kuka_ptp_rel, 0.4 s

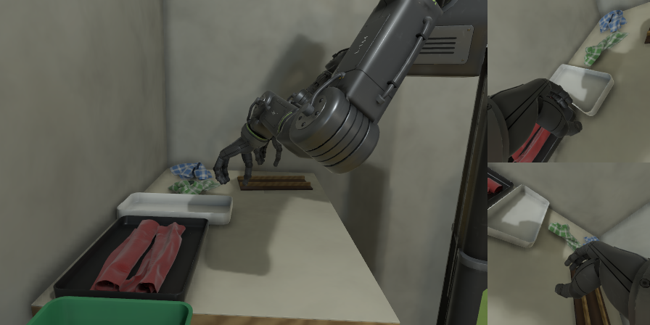R joints 61 38 -105 114 15 -70 98, 442 -90 126, 0 4 -100, 100 1 0, 36, tips 13 15 105, 18 64 105, 3 64 106, -11 64 102, -23 67 92. L joints 17 38 -52 116 6 -73 61, 439 131 127, 0 -4 -100, -100 -2 0, 37, tips 12 -15 104, 17 -64 105, 3 -64 105, -11 -65 102, -23 -66 92. Torso joints 933. Base. Camera 68 877 373, 41 -88 -24, -90 -43 2

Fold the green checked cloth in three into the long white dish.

R: PTP_REL {A1 1.60, A2 -0.48, A3 0.86, A4 -8.76, A5 3.75, A6 8.99, A7 -6.07}
R: GRIP(59.6)
R: SET_thumb({thumb_x -0.1, thumb_y -11.4, thumb_z 0.0})
R: SET_index({index_x 0.0, index_y 11.3, index_z 0.0})
R: SET_middle({middle_x 0.0, middle_y 11.6, middle_z 0.0})
R: SET_ring({ring_x 0.0, ring_y 11.3, ring_z 0.8})
R: SET_little({little_x -0.1, little_y 10.4, little_z -1.0})
L: PTP_REL {A1 -0.02, A2 0.12, A3 0.07, A4 -0.04, A5 0.12, A6 0.17, A7 -0.01}
L: GRIP(36.6)
SET_base({forward 0.0, left 0.0, turn_left -0.16})
